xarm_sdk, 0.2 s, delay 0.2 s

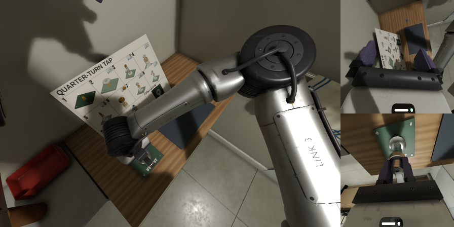R 324 101 119, -1 -1 -100, 69 -72 0, 26. L 530 104 518, 48 -54 -69, -87 -42 -27, 94. Base. Head -4 62. Camera 225 -5 574, 47 -4 -88, -8 -100 0
right.set_servo_cartesian([324.2, 100.6, 118.9, 179.8, 0.6, 43.6])
right.set_gripper_position(237)
left.set_servo_cartesian([530.3, 103.5, 518.0, -159.0, -41.9, -78.3])
left.set_gripper_position(850)
base.move(0.0, 0.0, 0.0)
head.move(-4.4, 61.6)

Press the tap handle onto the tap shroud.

right.set_servo_cartesian([324.3, 100.7, 112.8, 179.7, 0.6, 43.6])
right.set_gripper_position(0)
left.set_servo_cartesian([530.1, 103.6, 517.8, -159.0, -41.9, -78.3])
base.move(0.0, 0.1, 0.0)
head.move(-4.2, 61.5)
